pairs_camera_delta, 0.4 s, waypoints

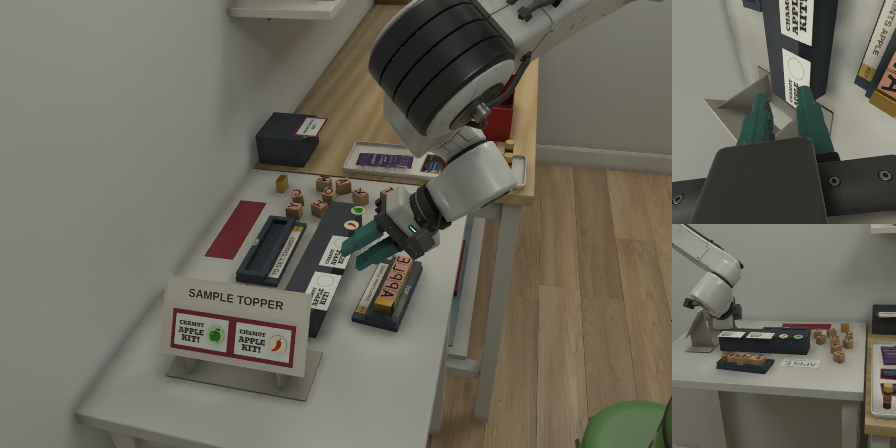R 31 45 910, -75 48 45, 65 64 41, 24. Base. Camera 700, -6 -80 -60

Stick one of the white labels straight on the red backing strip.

position x=-25 y=+48 z=-31 rotation rx=+2.1 ry=+4.4 rz=+13.5 | base forward=+0 left=+0 turn_left=+0.0
